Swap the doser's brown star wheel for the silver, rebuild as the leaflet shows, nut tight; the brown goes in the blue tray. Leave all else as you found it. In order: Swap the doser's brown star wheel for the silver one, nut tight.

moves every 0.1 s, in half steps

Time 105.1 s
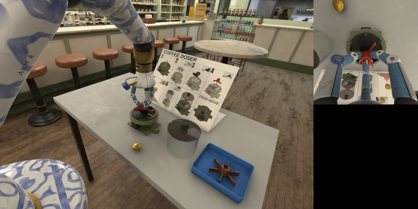C533 R489593384500600500467500595023t500481646i517510646m483510646e463496315

R500514500i490494495m509495496
R500500500t500508497i488493495m511494495
Ri488493495
R500500500
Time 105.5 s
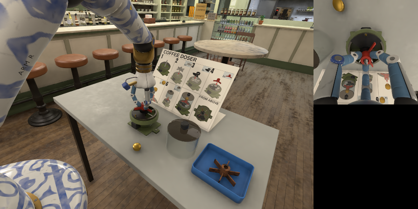C533 R489594384500600500467500595023t500481646i517510646m483510646e463496315

Rt500509496
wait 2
Rt500506498i492495497m507496497
Rt500501499i498499499m502499499
Rt500499500i501500500m499500500
Rt500499500i501501500m499501500
Rt500498500i502501500m499501500
Rt500497500i502501500m498501500
Rt500495500i504502500m496503500
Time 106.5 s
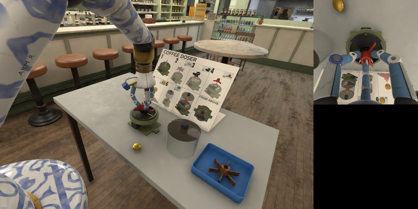C533 R489594384500600500467500595029t500477646i520512647m480511646e463496315

hold
Rt500497500
hold
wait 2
R500492500
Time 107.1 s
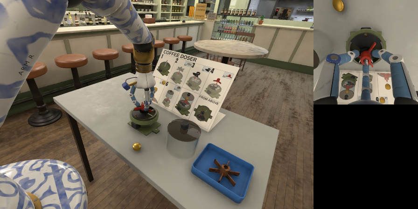C533 R489594384500600500467500595037t500473646i523513647m477513646e463496315

R500472500500498500500
R499454498500496500500t500499500i501501500m499500500
R498446492500492500500
R496450481499486498500t500498500i502501500m498501500
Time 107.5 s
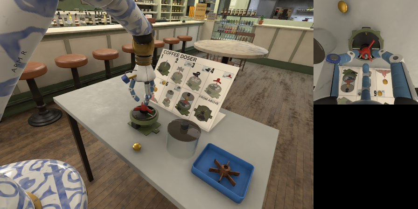C533 R489585383500600500464500593038t500473646i523514647m476514646e461493313

R494466462500476500500
R493482444498468501500t500498500i502501500
R491494433498464501500
R489502434498462501500m499501500
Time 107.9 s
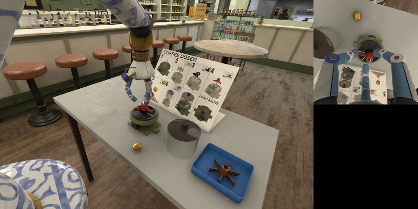C533 R487581373500600500445500583042t500471646i525515647m475514646e457487303

R491510433498462501500t500499500
R491516433498464501500
R490522436498464501500
R492530442498462501500
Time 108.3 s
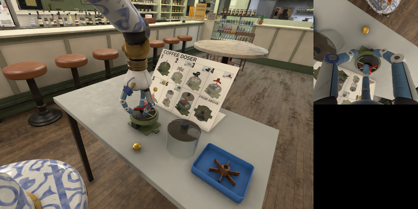C533 R485584359500600500424500565043t500470646i526515647m474515646e452482295

R494540450498462501500
R494550457497464499500
R495556468499464498500
R497558479500466500500
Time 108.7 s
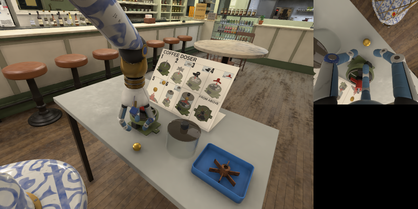C533 R484594350501600500409501542044t500470646i526515647m474515646e453482292

R500552488500472500500
R500538496500478500500
R499520498
hold
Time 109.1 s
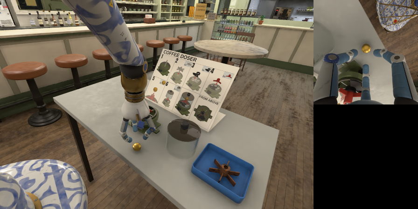C533 R484603348500600500404500526044t500470646i526515647m474515646e458485294

hold
R499514498t500501500
R499532498t500502500i499499500m501499500
R500546500t500503499i495497498m504497499
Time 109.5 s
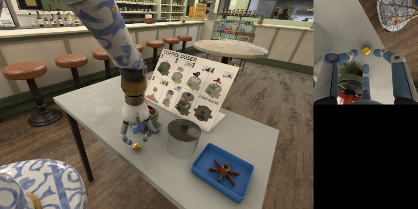C533 R484606348500600500404500527043t500471646i526515647m474515646e460486295

R500550500t500501500i499499500m501499500
R499544498
R499534498i502501501
R500518500
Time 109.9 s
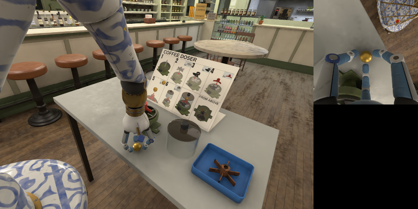C533 R484615348500600500404500527040t500472646i524514647m476514646e465490299

hold
R500500500
Rt500502500i497499500m502499500
Rt500504500i495497500m504498500
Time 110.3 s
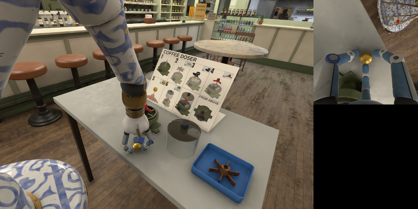C533 R484616348500600500404500527038t500473646i524514647m476514646e465490300

Rt500504500
Rt500504500i495497500m504498500
Rt500504500i495497500m504498500
Rt500504500i495497500
